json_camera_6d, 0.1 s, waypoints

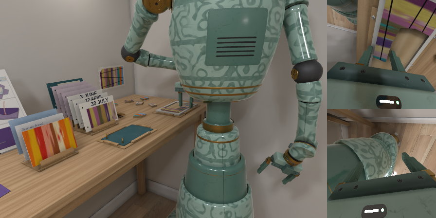R 487 298 979, -30 73 61, 92 40 -3, 110. L 121 -24 1189, 2 96 28, -86 -12 49, 50. Base. Camera 1139, -2 -96 -28
{"right": {"position": [0.487, 0.298, 0.979], "rotation": [0.263, -0.551, 0.792, 0.918, 0.395, -0.029], "gripper": 0.110}, "left": {"position": [0.121, -0.024, 1.189], "rotation": [-0.502, 0.255, -0.826, -0.865, -0.122, 0.487], "gripper": 0.050}, "base": [0.000, 0.000, 0.000]}

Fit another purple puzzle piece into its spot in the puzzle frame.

{"right": {"position": [0.487, 0.298, 0.979], "rotation": [0.261, -0.554, 0.790, 0.918, 0.395, -0.027], "gripper": 0.110}, "left": {"position": [0.121, -0.037, 1.186], "rotation": [-0.503, 0.262, -0.824, -0.864, -0.118, 0.490], "gripper": 0.050}, "base": [0.000, 0.000, 0.000]}
